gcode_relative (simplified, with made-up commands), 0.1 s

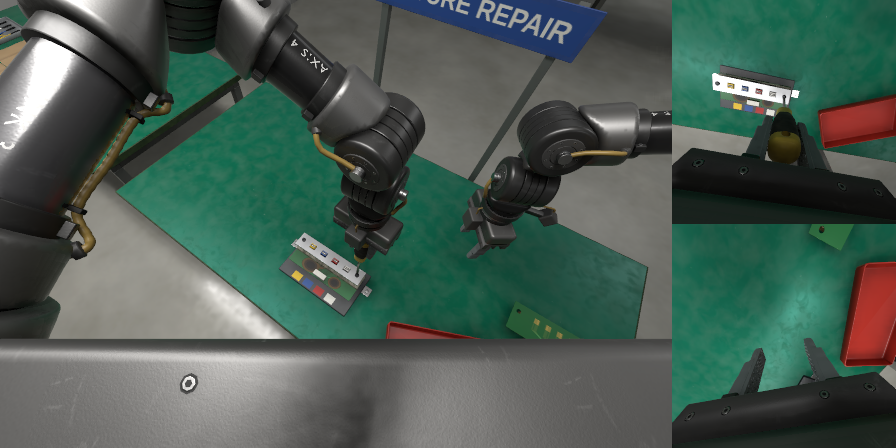R 400 -298 962, 0 0 -100, -100 0 0, 55. L 361 -53 1014, 0 0 -100, -60 -80 0, 32. Base. Head 0 60. Camera 117 0 1528, 50 0 -87, 0 -100 0

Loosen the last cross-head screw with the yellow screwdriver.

T2 G91 G1 X0.4 Y-0.1 Z-0.4 A0.0 B-0.1 C-12.1 S0.0
